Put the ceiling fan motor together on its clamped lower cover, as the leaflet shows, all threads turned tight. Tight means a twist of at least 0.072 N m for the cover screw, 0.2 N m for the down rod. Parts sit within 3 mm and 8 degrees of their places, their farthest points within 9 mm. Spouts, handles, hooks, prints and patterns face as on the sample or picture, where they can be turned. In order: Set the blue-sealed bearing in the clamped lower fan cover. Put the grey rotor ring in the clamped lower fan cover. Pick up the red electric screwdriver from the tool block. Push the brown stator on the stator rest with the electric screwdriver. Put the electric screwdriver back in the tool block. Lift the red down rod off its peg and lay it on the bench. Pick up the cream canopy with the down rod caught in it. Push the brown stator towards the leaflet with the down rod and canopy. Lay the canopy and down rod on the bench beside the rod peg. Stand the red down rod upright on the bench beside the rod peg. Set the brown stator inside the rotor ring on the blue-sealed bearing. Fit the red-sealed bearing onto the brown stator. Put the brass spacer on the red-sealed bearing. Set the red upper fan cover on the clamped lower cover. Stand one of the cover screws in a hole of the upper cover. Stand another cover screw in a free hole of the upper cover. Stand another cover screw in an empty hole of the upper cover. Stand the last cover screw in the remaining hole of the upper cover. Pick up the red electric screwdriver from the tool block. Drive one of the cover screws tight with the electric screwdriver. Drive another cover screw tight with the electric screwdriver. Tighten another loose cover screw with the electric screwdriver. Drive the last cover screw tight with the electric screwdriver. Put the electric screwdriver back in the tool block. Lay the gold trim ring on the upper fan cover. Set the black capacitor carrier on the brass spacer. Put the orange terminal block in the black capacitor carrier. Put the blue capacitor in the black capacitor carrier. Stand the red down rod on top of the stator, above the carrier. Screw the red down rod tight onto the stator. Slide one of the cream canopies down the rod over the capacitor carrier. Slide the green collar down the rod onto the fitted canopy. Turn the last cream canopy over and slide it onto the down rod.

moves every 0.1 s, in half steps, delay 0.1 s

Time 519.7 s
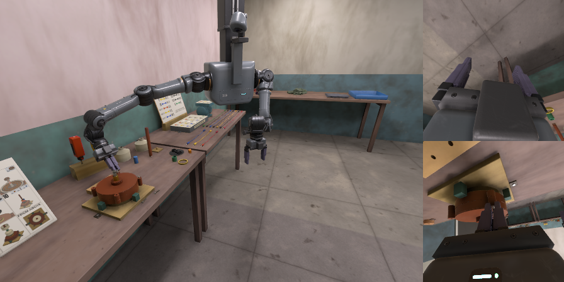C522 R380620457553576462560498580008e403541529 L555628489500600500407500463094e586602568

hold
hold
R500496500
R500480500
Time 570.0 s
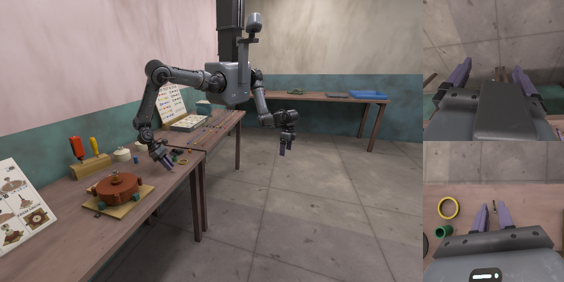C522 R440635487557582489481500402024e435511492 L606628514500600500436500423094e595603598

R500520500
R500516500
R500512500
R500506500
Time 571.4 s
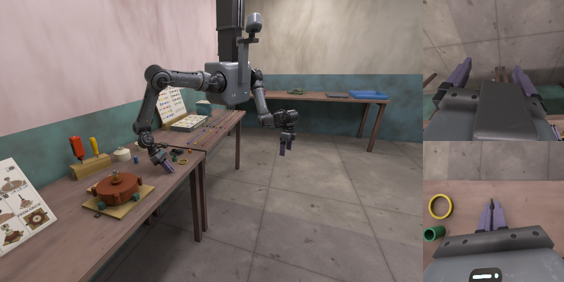C522 R440640486557582490482500402008e435515492 L606628514500600500436500423094e595603598

hold
R500486500499500502500
R498472493497498503500
R490472472490494512500
R484478451483492522500
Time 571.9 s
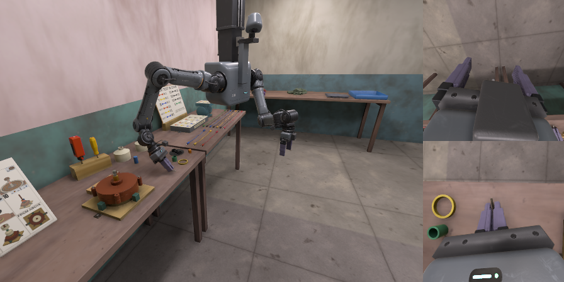C522 R439636484554584488484496401008e436510492 L606628514500600500436500423094e595603598

R479482441481490527500
R480482439482490530500
R480482439482490530500
R480482439482490530500
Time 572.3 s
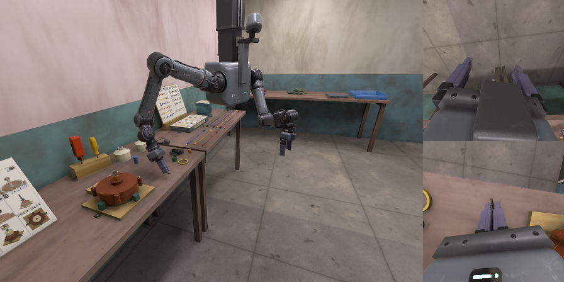C522 R434632470536591479494479402008e441499492 L606628514500600500436500423094e595603598

R480482439484488531500
R479482441484488531500
R479482441486488531500
R480480439488488532500
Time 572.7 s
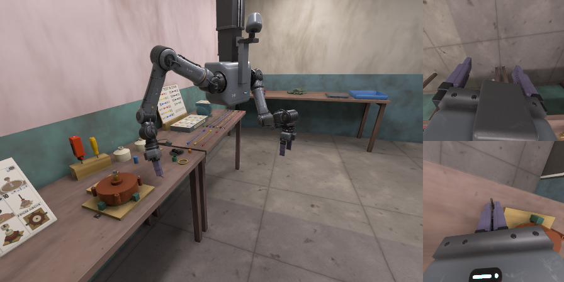C522 R430628457516594470509468406008e446493491 L606628514500600500436500423094e595603598

R480480439488488532500
R479480441490490532500
R479480441490490532500
R479480441492488533500
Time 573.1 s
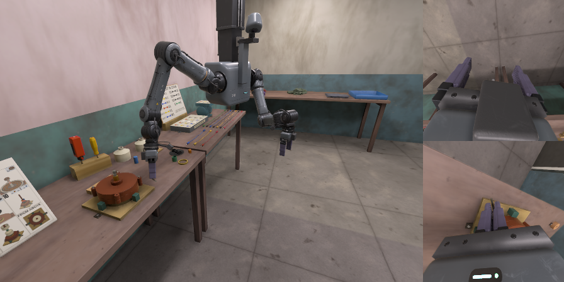C522 R425623444496593463526465410008e452489489 L606628514500600500436500423094e595603598

R479480441494488534500
R479478441493490536500
R481478441495490534500
R479478441495490534500
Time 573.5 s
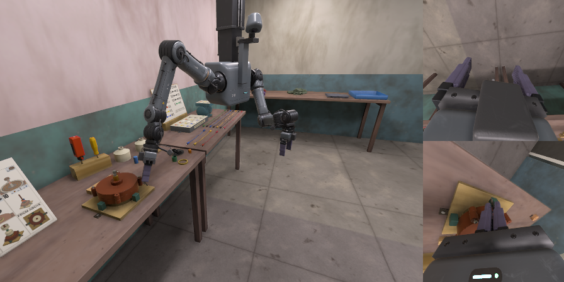C522 R420619431476587458542470414008e458489485 L606628514500600500436500423094e595603598

R474478443497490535500
R471478447499492535500
R462478454499492535500
R451478461499492535500
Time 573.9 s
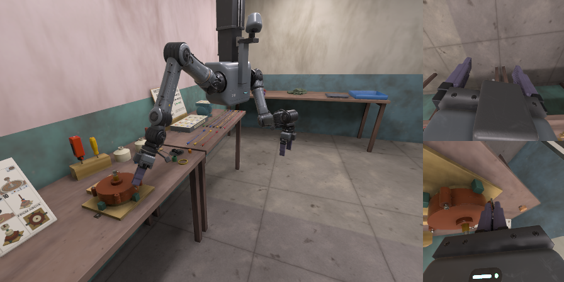C522 R414614419456578454554482418008e463493481 L606628514500600500436500423094e595603598

R442480471501492536500
R442484479502494534500
R457498489501496523500
R475510492501498515500
